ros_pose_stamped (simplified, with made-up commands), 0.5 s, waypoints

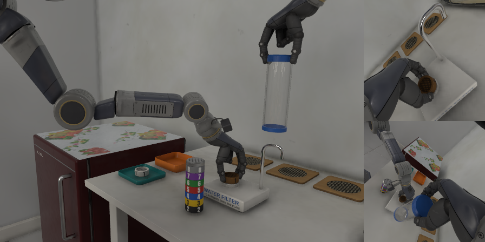R 593 -219 398, -1 0 -100, 2 100 0, 52, tips 15 13 124, 24 79 125, 6 80 126, -10 43 56, -22 42 51. L 593 -88 64, -1 -4 -100, -98 21 0, 39, tips 15 -20 124, 24 -74 125, 5 -74 125, -9 -40 60, -21 -40 54. Base. Camera -76 -592 388, 67 72 -19, 73 -68 1
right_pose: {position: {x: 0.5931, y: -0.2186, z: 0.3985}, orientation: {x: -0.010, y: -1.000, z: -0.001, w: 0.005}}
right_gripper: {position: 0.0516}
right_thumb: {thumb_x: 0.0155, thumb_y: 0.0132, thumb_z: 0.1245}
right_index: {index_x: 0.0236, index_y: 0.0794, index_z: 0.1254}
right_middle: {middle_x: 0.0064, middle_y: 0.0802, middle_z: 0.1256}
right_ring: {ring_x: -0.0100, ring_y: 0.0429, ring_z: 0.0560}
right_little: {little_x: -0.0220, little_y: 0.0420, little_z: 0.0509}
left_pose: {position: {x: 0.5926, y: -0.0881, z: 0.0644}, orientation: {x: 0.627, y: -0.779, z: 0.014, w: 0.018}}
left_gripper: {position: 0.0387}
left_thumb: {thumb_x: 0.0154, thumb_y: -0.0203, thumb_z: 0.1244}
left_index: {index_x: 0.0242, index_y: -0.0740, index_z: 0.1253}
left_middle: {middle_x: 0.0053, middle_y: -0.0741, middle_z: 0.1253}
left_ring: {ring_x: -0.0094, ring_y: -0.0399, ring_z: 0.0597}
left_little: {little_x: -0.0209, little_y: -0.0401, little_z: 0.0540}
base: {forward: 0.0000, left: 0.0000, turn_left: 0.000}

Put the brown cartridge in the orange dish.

right_pose: {position: {x: 0.5920, y: -0.2185, z: 0.3996}, orientation: {x: -0.010, y: -1.000, z: -0.001, w: 0.004}}
right_gripper: {position: 0.0366}
right_thumb: {thumb_x: 0.0190, thumb_y: 0.0522, thumb_z: 0.1134}
right_index: {index_x: 0.0221, index_y: 0.0583, index_z: 0.1214}
right_middle: {middle_x: 0.0062, middle_y: 0.0602, middle_z: 0.1203}
right_ring: {ring_x: -0.0101, ring_y: 0.0431, ring_z: 0.0560}
right_little: {little_x: -0.0217, little_y: 0.0420, little_z: 0.0508}
left_pose: {position: {x: 0.5921, y: -0.0878, z: 0.0788}, orientation: {x: 0.627, y: -0.779, z: 0.015, w: 0.017}}
left_gripper: {position: 0.0242}
left_thumb: {thumb_x: 0.0199, thumb_y: -0.0640, thumb_z: 0.1059}
left_index: {index_x: 0.0212, index_y: -0.0493, index_z: 0.1182}
left_middle: {middle_x: 0.0053, middle_y: -0.0508, middle_z: 0.1161}
left_ring: {ring_x: -0.0099, ring_y: -0.0413, ring_z: 0.0569}
left_little: {little_x: -0.0212, little_y: -0.0416, little_z: 0.0512}
base: {forward: -0.0002, left: 0.0000, turn_left: 0.000}
